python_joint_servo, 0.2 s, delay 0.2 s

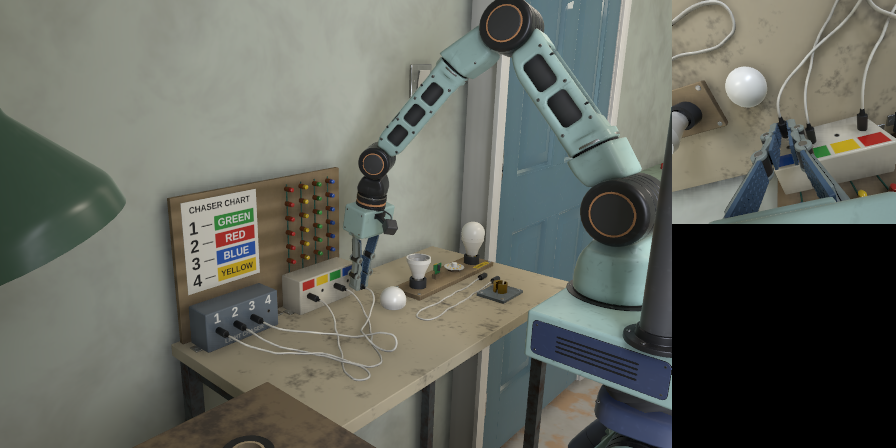R joints 2 33 15 109 -21 30 28, 540 83 54, 19 -1 -98, 1 100 -1, 12. Torso joints 337. Base. Camera -283 953 523, 69 -67 -27, -70 -72 -1
arm.servo_j([0.027, 0.569, 0.262, 1.905, -0.365, 0.527, 0.491])
arm.gripper.move(0.012)
torso.move(0.337)
base.move(0.000, 0.000, 0.000)

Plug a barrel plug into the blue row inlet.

arm.servo_j([0.030, 0.569, 0.262, 1.901, -0.367, 0.526, 0.484])
arm.gripper.move(0.000)
